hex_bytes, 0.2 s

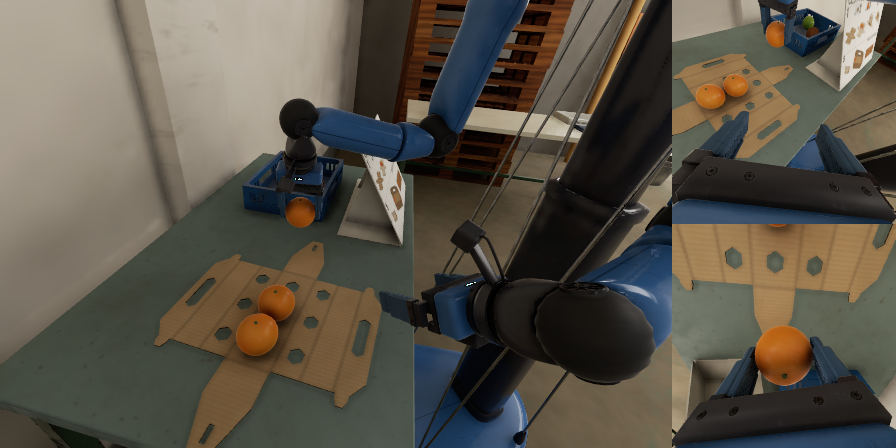R -58 373 621, 0 99 15, -100 0 2, 71. L 143 324 326, -36 58 73, 90 0 43, 94. Base. Camera 521, 4 54 84, 100 -7 0

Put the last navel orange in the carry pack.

A9482C8687C78046694C1800800800800800800000800800800
